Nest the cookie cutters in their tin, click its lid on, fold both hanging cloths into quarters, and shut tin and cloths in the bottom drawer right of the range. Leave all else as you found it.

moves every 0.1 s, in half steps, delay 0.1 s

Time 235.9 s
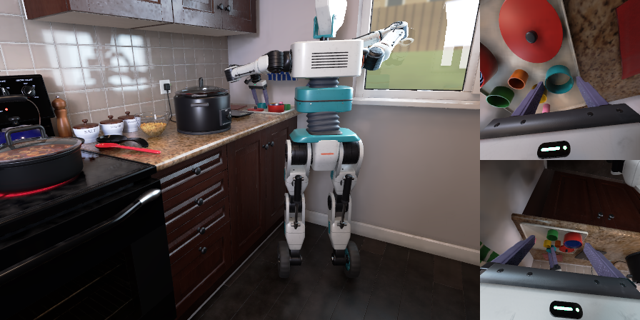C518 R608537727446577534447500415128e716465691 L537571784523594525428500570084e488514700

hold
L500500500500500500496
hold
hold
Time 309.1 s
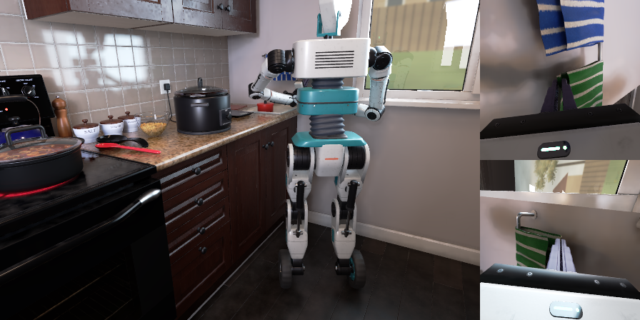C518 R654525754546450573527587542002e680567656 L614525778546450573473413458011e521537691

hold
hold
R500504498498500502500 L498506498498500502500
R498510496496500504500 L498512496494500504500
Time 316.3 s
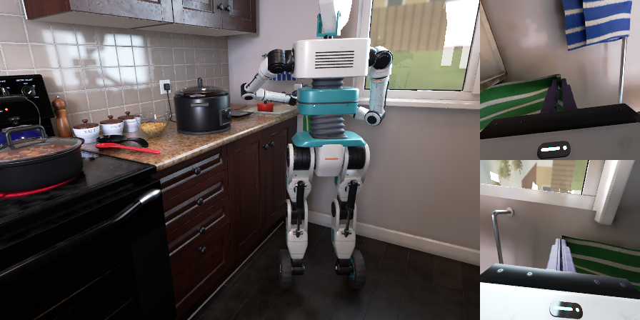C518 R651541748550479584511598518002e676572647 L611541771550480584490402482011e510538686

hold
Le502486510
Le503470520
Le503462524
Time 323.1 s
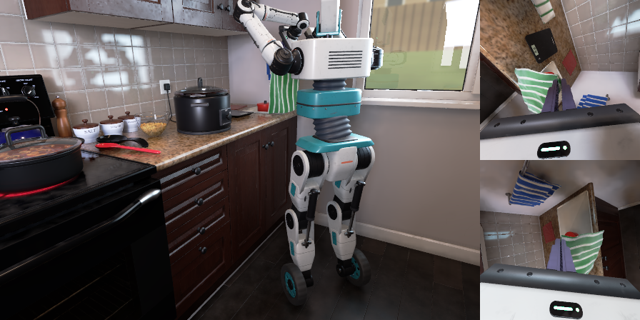C518 R583496717456564562537577447002e664499708 L545496690455564562463423552009e505443628

L500498498500498500500 B481498573
B482498569
B483499564
B485500557
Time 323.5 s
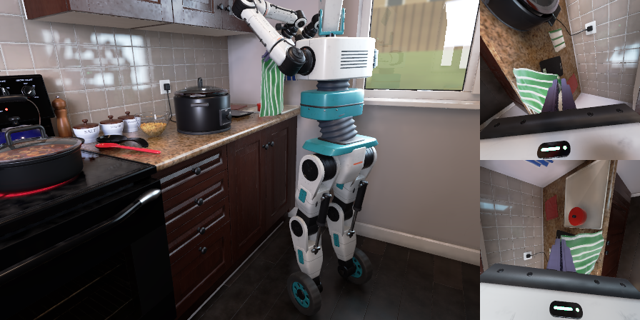C518 R559496700442564549549576458002e637499710 L529496664441564549451423541008e506443590

L500500502 B487500549
L500500502500500500497 B489499539
L502502502 B492499529
R504500502 B495500518
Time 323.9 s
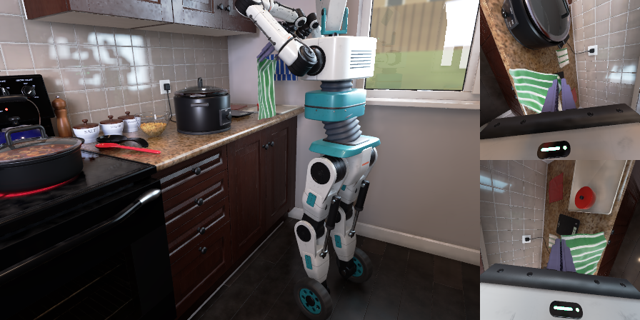C518 R549496688436564542554577465002e624499709 L523496649435564541446423534008e510443573

L500500504
hold
hold
L502500500500502500500
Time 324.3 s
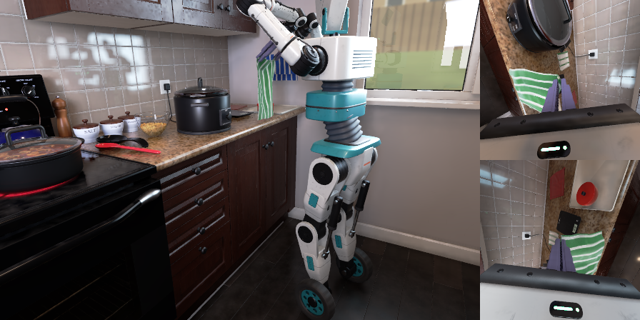C518 R548496687435564541554577466002e623499709 L523496648435564540446423534008e510443572

hold
hold
hold
hold
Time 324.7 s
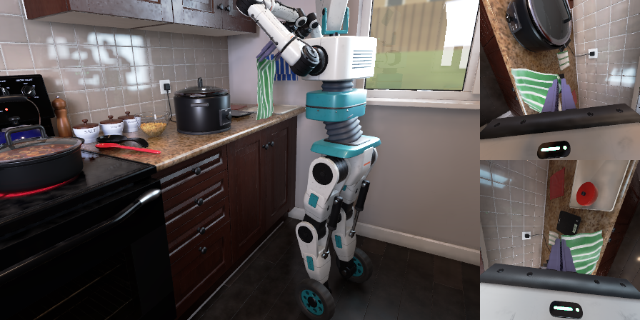C518 R548496687435564541554577466002e623499709 L523496648435564541446423534008e510443572

hold
hold
hold
hold
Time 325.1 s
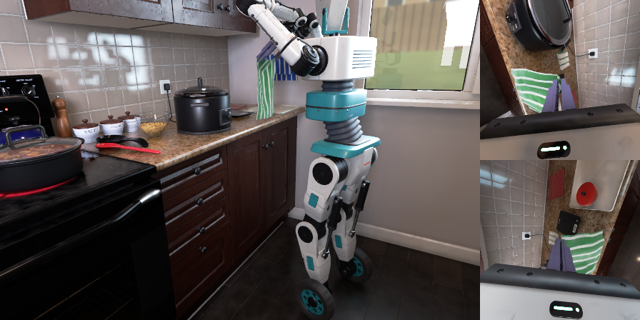C518 R548496687435564541554577466002e624499709 L523496648435564541446423534008e510443572

hold
hold
hold
hold
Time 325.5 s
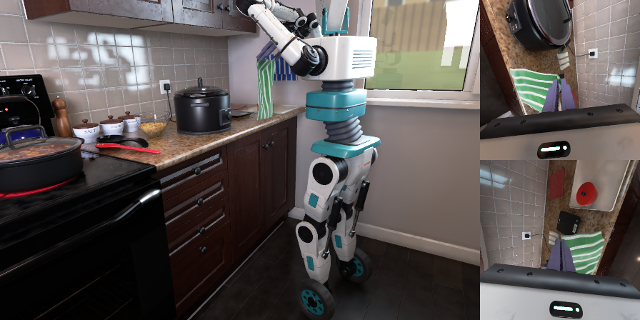C518 R548496687435564541554577466002e623499709 L523496648435564541446423534008e510443572

hold
hold
hold
hold
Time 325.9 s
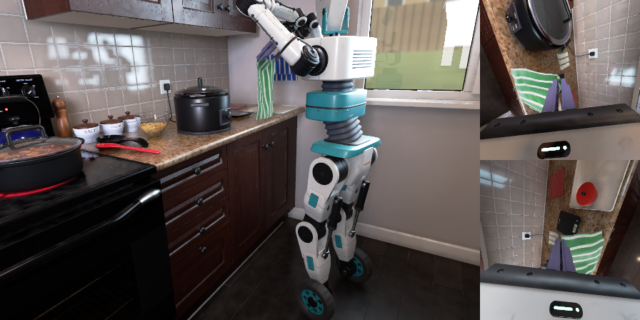C518 R548496687435564541554577466002e623499709 L523496648435564541446423534008e510443572

hold
hold
R504506512e522496507 L504506512
R507512522500500498500e542490512 L507512522498500498500
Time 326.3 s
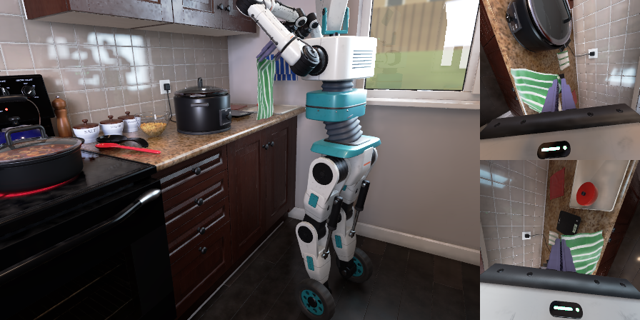C518 R548496688435564541554577466002e625499709 L523496649435564541446423534008e510443573

R511514526498500498500e548486512 L511514526498500496500
R511512526498500498500e546488510 L509512526498500496500
R509512524498500498500e544488508 L509512526
R507510522498500498500e544486508 L509512524500502498500
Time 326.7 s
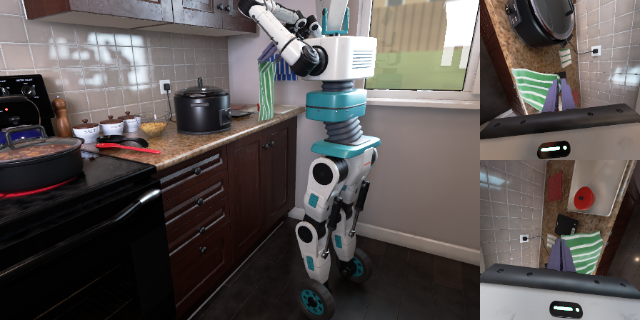C518 R550499694437566541556575465002e636497712 L525499655436566540444425535008e512444579

R505506514 L505508514500502498500
L500502504
hold
R500500500 L500500500
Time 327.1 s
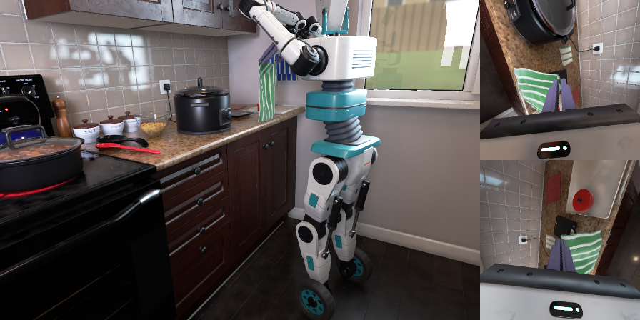C518 R551500696437566540556575464002e639496712 L526500657437567540444426536008e512444580

R498504504500500498500e504494500 L498504502
R492510506e506492500 L492508506
R486514507e504498500 L486514507
R484516509498500500500e504500500 L484518509498500498500
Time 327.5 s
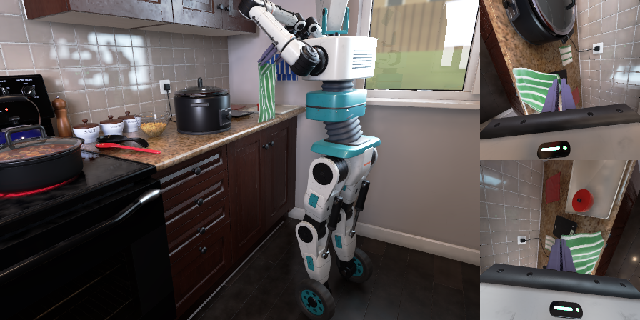C518 R549502697438567540557574464002e640495712 L524502658437567540444426536008e511446580

R482518511e504500500 L484518511
R481520513e500508500 L481520513
R481522513500500498500 L479522513500500498500
R480522511 L479520513
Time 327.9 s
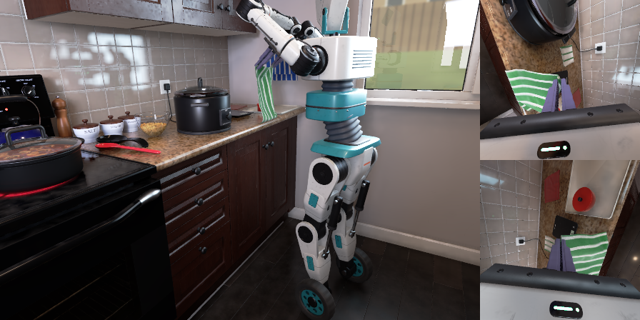C518 R545506700438568540557573463002e640496712 L520506661438568540443427537008e509449581

R480520511 L480520511
R482522511 L482522511498500500500
R481522513498498498500 L482522511
R481522513 L481522513
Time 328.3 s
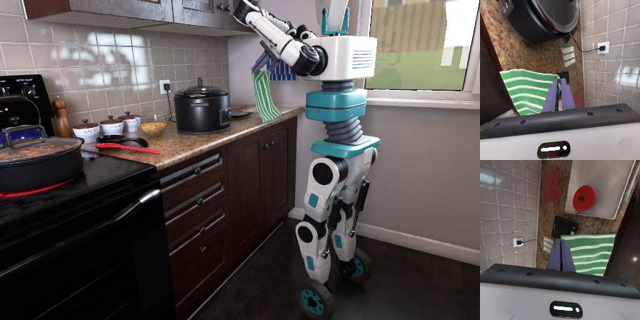C518 R541511702439568539558573463002e639498712 L516511663439569539442427537008e507451582

R480522511 L480522511500500498500
R480520511 L480522511
R482520511 L482522511
R484520511 L484520511
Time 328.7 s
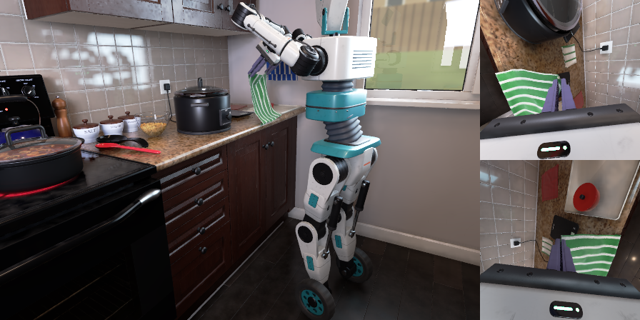C518 R536516705439569538559572463002e637501712 L511516666439569539441428537008e504455584

R490512508 L490510508
R496504502
L500500500
hold
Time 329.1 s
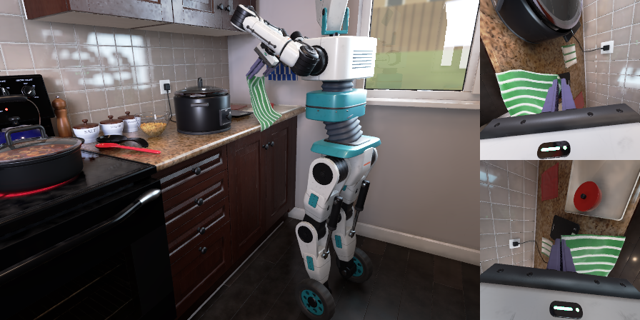C518 R535518706439569538559572463002e636502712 L510518667439569539441428537008e504456584

hold
hold
R500500500500500498500
hold
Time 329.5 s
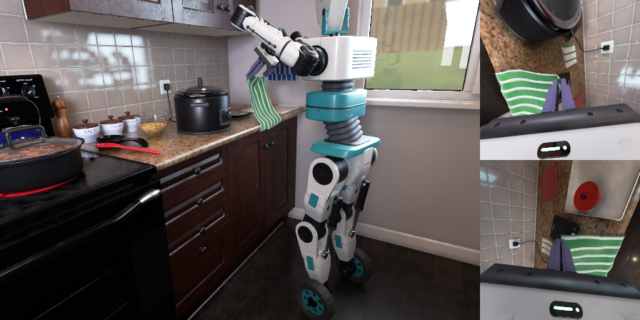C518 R535518706439569539559572463002e636502712 L510518667439569539441428537008e504456584

hold
hold
hold
hold
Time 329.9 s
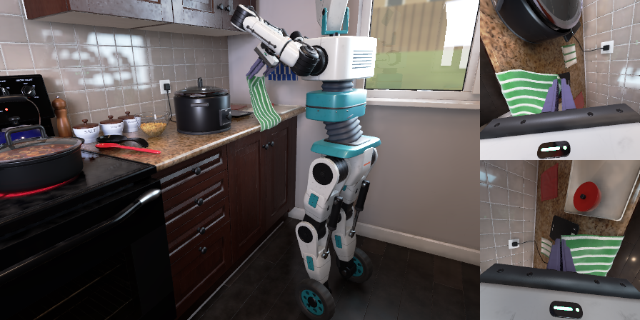C518 R535518706440570539559572463002e636502712 L510518667439569539441428537008e504456584

hold
R496502502498502500500 L496502502
R492504504 L492504506498500500500
R488506508 L486508507
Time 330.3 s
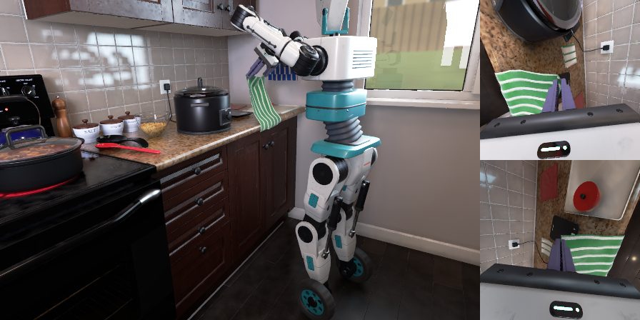C518 R534518707440570538559571462002e636502712 L509518667439569539442428537008e504456584

R486508511 L484510509
R483510513 L482510511
R482512511 L481510513e496504500
R480512511 L481510513500500498500e498504502
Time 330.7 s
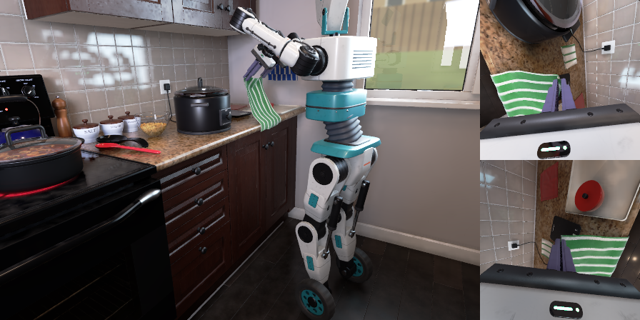C518 R530520709440570538559571462002e633503711 L505520670439570538441428538008e503458585

R480512511 L482510511
R479512513 L480512511
R479510513 L479512513
R481510513500500498500 L479510513
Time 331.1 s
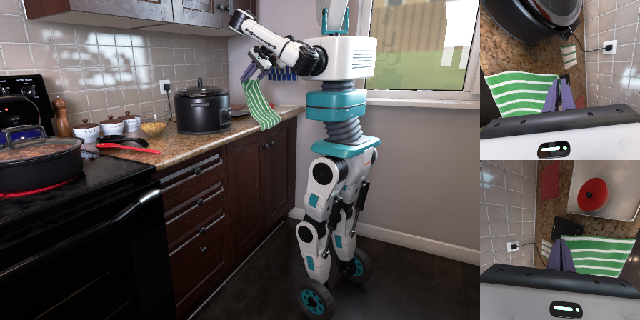C518 R526523712440570538559571462002e631504711 L501523672440571538441429538008e502460585

R481510513 L481512513
R480510511 L481512513
R480512511 L479510513
R481512513 L480510511
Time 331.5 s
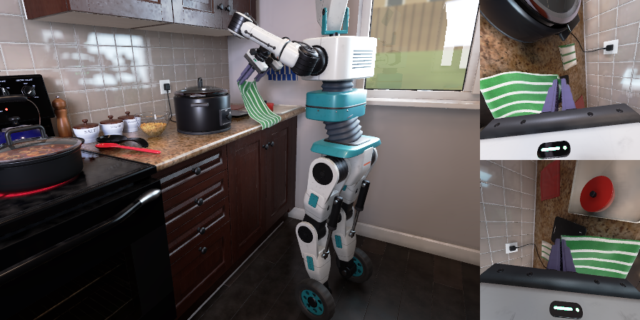C518 R521525715441571538560571462002e628505710 L496525676440570538441429538008e500463586

R481512513 L482510511
R484510511 L484510511
R486508509 L486508509500500498500
R488506506 L488506508
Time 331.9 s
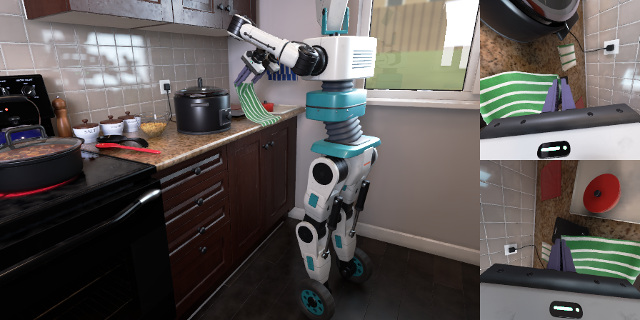C518 R518527717441571538560571462002e626506709 L493527678440571538440429538008e500464587

R492504504 L492504506
hold
R500500502
hold
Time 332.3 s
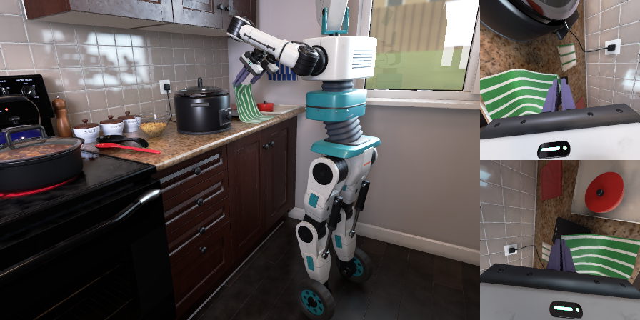C518 R516528718441571538559571462002e625506709 L491528679441571538440430538008e499466587

R500500500498500498500
hold
R500498500500500500500
hold
